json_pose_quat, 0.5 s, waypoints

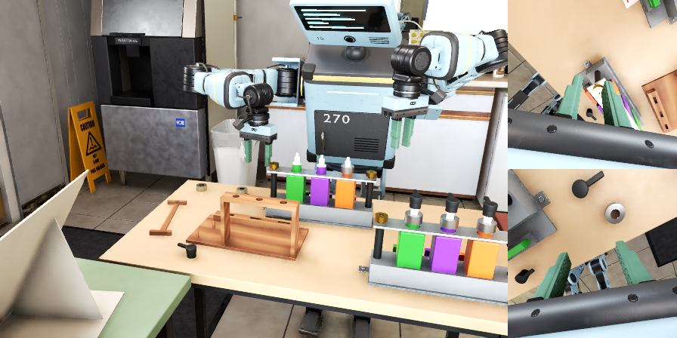R 418 -264 118, 0 0 -100, -30 -95 0, 61. L 560 150 251, -1 0 -100, 68 -73 0, 27. Base. Camera 1717 79 576, -91 -25 -34, -27 96 0
{"right": {"position": [0.418, -0.264, 0.118], "rotation": [0.000, -0.989, 0.151, 0.001], "gripper": 0.061}, "left": {"position": [0.560, 0.150, 0.251], "rotation": [0.000, 0.931, 0.366, -0.004], "gripper": 0.027}, "base": [0.000, 0.000, 0.000]}

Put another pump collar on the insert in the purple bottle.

{"right": {"position": [0.424, -0.316, 0.058], "rotation": [-0.001, -0.990, -0.141, -0.002]}}
